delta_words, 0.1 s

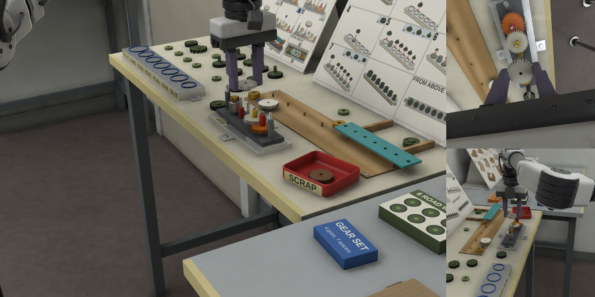R 19 405 1130, 0 100 -1, -90 0 -44, 39. Camera 508, -2 43 90, 100 6 0

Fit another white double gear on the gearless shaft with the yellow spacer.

R right 3 down 16 near 3 tipaway 0 close 6
